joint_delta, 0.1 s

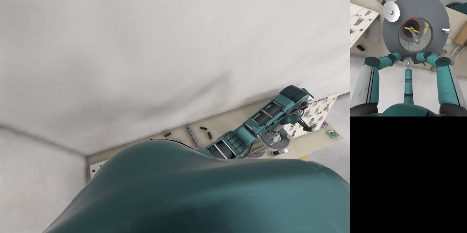R joints 75 43 77 -19 -84 -154, 189 -554 1101, 0 0 -100, 27 96 0, 42, tips 0 -29 153, 25 15 153, -26 15 153. Torso joints 825. Base. Head -20 62. Camera 91 -22 1700, 44 -16 -88, -34 -94 0

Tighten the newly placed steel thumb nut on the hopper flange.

R500500499500500500490t500505500i495497500m505497500 B500500500
